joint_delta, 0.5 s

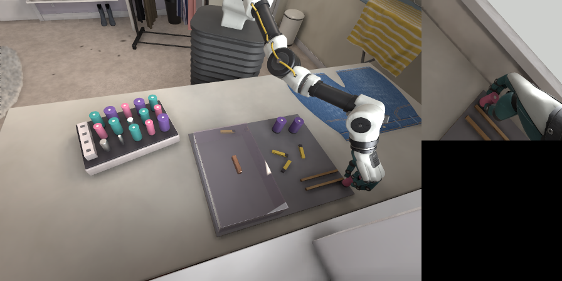R joints 51 49 44 26 -61 14, 515 -731 60, 0 0 -100, 70 -71 0, 17, tips 15 31 124, 24 64 125, 6 62 125, -10 41 62, -21 40 56. Torso joints 227. Base. Camera 76 -1105 621, -7 57 -82, 97 23 8

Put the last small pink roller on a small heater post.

R381603781666360517485t502522492i498490497m500489495r500500496l500500497 B500500500
